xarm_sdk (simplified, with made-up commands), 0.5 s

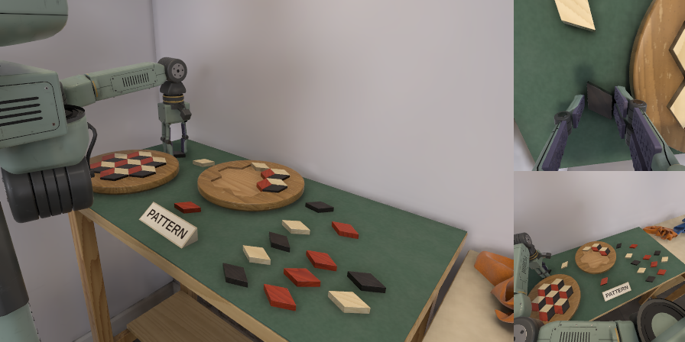R 727 308 886, -1 0 -100, -98 20 1, 42. Base. Camera 21 -563 1270, 73 56 -38, 62 -79 3
arm.set_servo_cartesian([727.2, 307.9, 886.2, 179.7, 0.0, -101.4])
arm.set_gripper_position(299)
base.move(0.0, 0.0, 0.0)

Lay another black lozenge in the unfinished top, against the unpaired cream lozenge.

arm.set_servo_cartesian([727.4, 307.8, 886.5, 179.7, 0.0, -101.4])
arm.set_gripper_position(179)
base.move(-0.2, -0.2, 0.0)
